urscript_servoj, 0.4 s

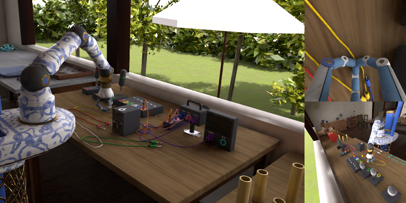R joints -27 58 -3 78 4 44 63, 566 231 760, 1 0 -100, 76 -65 1, 1, tips 0 -8 134, 8 5 134, -7 5 134. Torso joints 514. Base. Camera -415 -1159 1376, 67 68 -31, 72 -69 5
servoj([-0.4674, 1.0187, -0.0595, 1.3584, 0.0650, 0.7638, 1.0981])
rq_move(254)
set_thumb([0.000, -0.008, 0.134])
set_index([0.008, 0.005, 0.134])
set_middle([-0.007, 0.005, 0.134])
set_torso([0.514])
set_base([0.000, 0.000, 0.0000])

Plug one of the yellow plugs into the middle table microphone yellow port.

servoj([-0.5004, 1.0001, -0.0633, 1.3661, 0.0670, 0.7770, 1.1272])
rq_move(255)
set_thumb([0.000, 0.002, 0.127])
set_index([-0.006, -0.003, 0.123])
set_middle([0.006, -0.003, 0.124])
set_base([0.000, 0.000, -0.0001])
